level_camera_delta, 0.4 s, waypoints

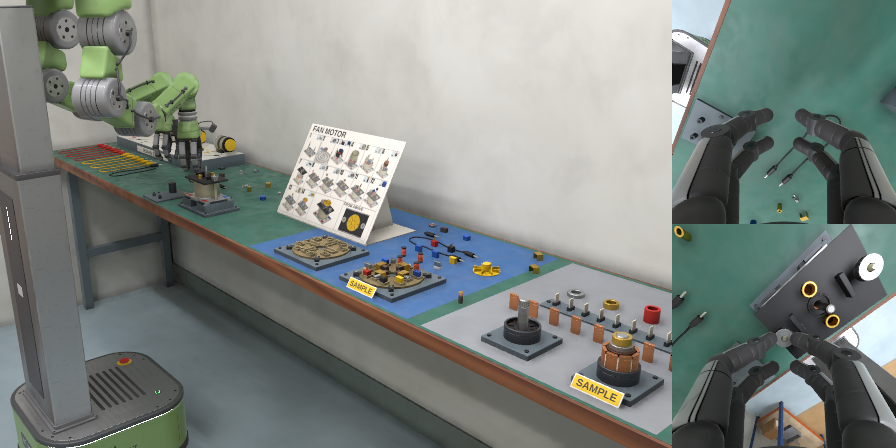R -473 511 2239, 1 100 0, -2 0 -100, 13, tips 19 -14 147, 18 15 146, -18 14 147, -18 -14 146. L -612 533 2502, 0 100 0, 32 0 95, 23, tips 19 19 146, 18 -20 146, -18 -19 146, -18 19 146. Base. Camera 641, 0 30 95, 100 2 0

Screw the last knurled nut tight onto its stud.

R507503515500612501498t499501500i500499501m500500500r500500500 L500500500500500500499t501500500i500500500m500500500r500500500 B500500500
